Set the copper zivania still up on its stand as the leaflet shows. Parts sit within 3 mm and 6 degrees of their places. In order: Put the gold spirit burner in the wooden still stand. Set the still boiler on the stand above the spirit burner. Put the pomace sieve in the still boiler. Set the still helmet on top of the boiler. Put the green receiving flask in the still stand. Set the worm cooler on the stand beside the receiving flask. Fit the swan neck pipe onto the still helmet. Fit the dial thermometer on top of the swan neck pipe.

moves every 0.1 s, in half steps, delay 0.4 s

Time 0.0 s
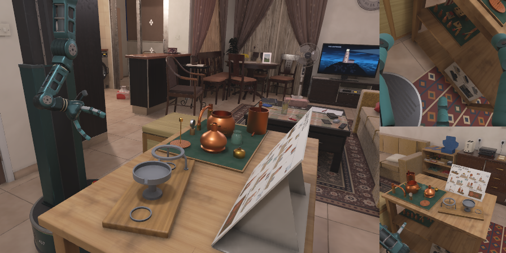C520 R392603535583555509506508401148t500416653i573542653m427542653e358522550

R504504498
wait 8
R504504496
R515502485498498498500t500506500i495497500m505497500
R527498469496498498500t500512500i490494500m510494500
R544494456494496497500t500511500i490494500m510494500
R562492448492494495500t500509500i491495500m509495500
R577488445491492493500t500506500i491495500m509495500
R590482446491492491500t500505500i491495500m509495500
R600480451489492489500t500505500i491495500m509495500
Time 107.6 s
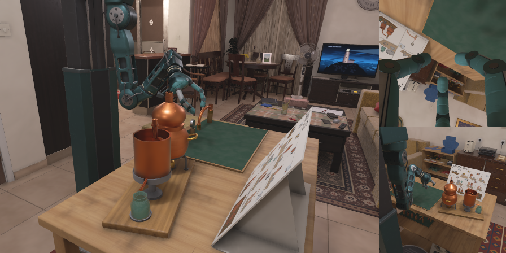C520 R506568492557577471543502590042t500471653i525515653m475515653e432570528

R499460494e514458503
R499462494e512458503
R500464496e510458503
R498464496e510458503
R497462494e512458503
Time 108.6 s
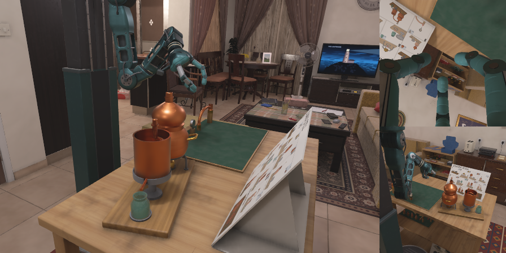C520 R506545492557577471543502590042t500471653i525515653m475515653e431546528

hold
hold
hold
B493500500
R500502496 B479500500
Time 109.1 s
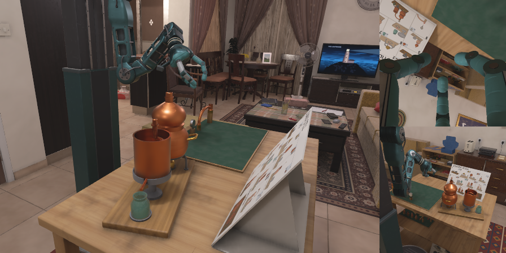C520 R506543492557577471543502590042t500471653i525515653m475515653e430543528

B463500500
B452500500
R486496501 B448500501
B452500501
B463500500
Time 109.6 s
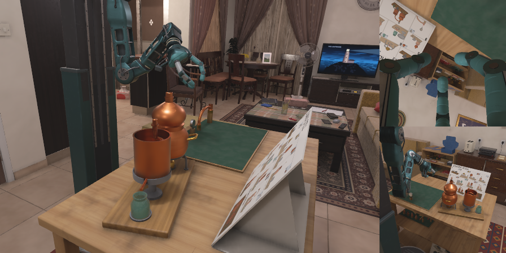C520 R501544495557577471543502590042t500471653i525515653m475515653e423543532

R509508489500500502500 B480500500
hold
hold
hold
hold
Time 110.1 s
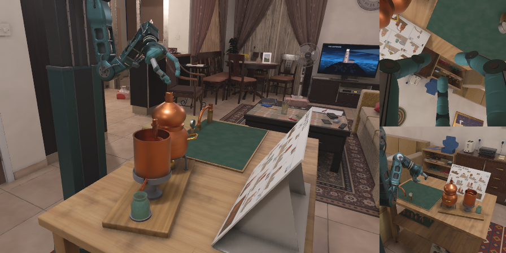C520 R479542507558576470543503590042t500471653i525515653m475515653e404543542

hold
R499510508502498498500
R512524519504496500500
R527538536506494503500
R537546551507490507500
